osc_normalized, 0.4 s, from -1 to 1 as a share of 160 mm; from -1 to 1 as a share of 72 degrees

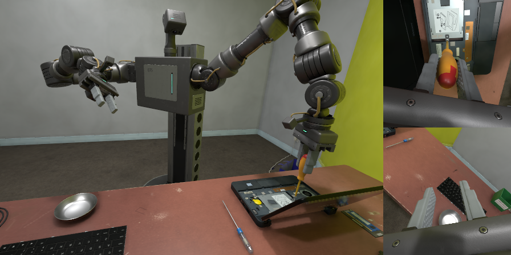R 521 131 274, 33 83 -46, 82 -1 57, 36. L 274 665 136, 0 0 -100, -88 -48 0, 27. Camera 835 606 389, -82 -48 -32, -52 85 5

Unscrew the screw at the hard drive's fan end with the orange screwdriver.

[0.000, 0.000, 0.000, 0.000, 0.000, 0.000, 0.34, 0.006, -0.002, 0.000, 0.000, 0.004, 0.652, 1.00]
